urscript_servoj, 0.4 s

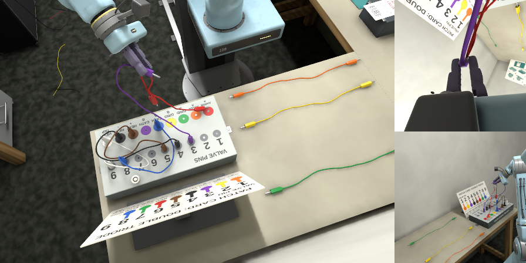R joints 46 22 -11 87 33 87 10, 491 -346 337, 70 33 -63, -70 47 -54, 13. Torso joints 453. Camera 871 -313 780, -42 7 -91, 30 95 -7
servoj([0.8095, 0.3851, -0.1914, 1.5238, 0.5748, 1.5138, 0.1777])
rq_move(208)
set_torso([0.453])

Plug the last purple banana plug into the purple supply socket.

servoj([0.7470, 0.4554, -0.2283, 1.2634, 0.2610, 1.9346, 0.6653])
rq_move(255)
